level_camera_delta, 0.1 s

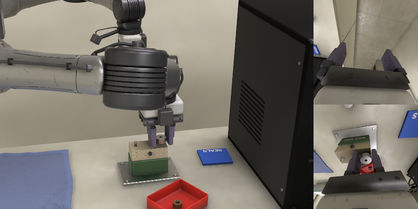R 14 557 1025, 0 100 0, 96 0 27, 31. L -75 489 1341, 0 100 0, -23 0 97, 94. Camera 650, 0 42 91, 100 -1 0

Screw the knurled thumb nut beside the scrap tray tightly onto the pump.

R500500500500455500504 L500500500
